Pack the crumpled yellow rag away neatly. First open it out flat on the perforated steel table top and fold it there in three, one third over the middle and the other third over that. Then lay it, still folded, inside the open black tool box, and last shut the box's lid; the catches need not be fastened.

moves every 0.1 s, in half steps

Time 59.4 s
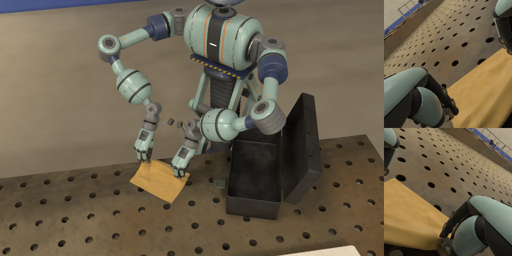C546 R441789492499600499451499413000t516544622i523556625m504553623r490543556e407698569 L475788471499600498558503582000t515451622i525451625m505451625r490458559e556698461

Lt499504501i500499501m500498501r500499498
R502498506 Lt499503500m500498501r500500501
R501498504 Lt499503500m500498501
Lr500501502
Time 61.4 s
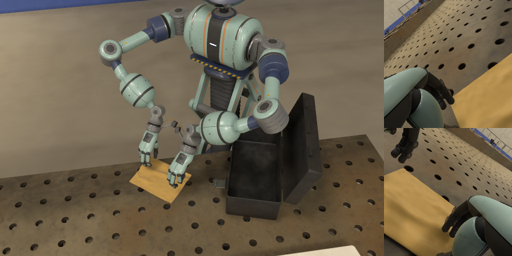C546 R444796496499600499451499413035t515522625i524572625m506571625r490540566e407703569 L473786463499600498558503582036t515479624i524428626m506428626r490460566e558697460

R492452490 L485498484
R486456480 L484500487500498500500m501501500e476504505
R477470468500502500500 L484500487e472502504
R469486458500504500500e513494478 L484498487500496500500e472502506
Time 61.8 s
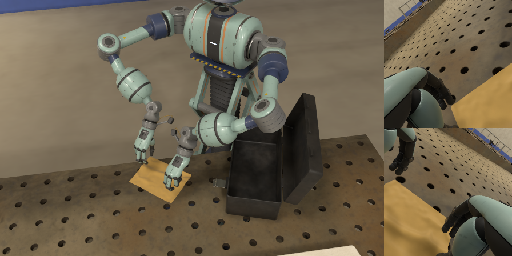C546 R440787490499600498451498413034t515522625i524571625m506571625r490540566e407696569 L469786459498600498557503582035t515478624i523428625m506429626r490460566e555696461

R466504455500506500500e518508474 L489506489502494499500e474516506
R462494446 L485494489e472502506
R464506450500504500500 L488504492500496500500e471510507
R474502465 L492498495500496500500
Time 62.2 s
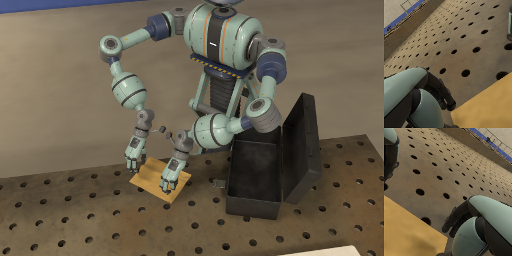C546 R432788479499600499448499415034t515522625i524571625m506571625r490540566e410697565 L466787456499600498554502584035t515478624i523428625m507429626r490460566e552697462

R491498488
R501498502
hold
L503500503
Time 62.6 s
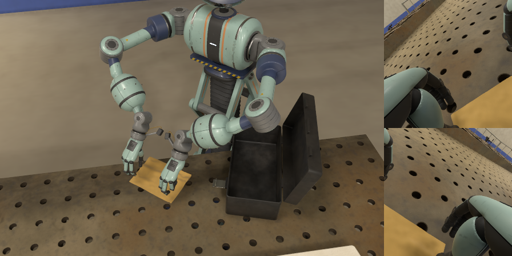C546 R430788477500600499447499415034t515522625i524571625m506571625r490540566e410697564 L465787456499600499553502585035t515478624i523428625m507429626r490460566e551697462

R501518502 L503518501
R500544500 L506544498
R501554502 L506552500
R501546502 L506546500
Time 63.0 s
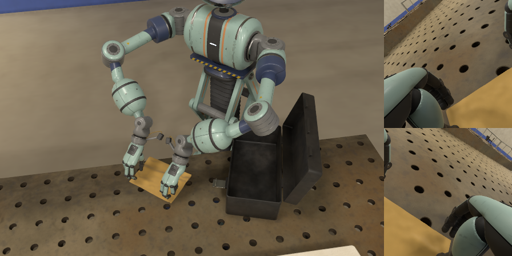C546 R430796477499600499447499415034t515522625i524571625m506571625r490540566e412702563 L465794455499600499553501585035t515478624i523428625m507429626r490460566e551702462

R501534504 L504534500
R501526504 L503528503e476522509
R504516505 L503514503500500500500e479514508
Rt500501500 L506510504t501501500i500499500m500499500
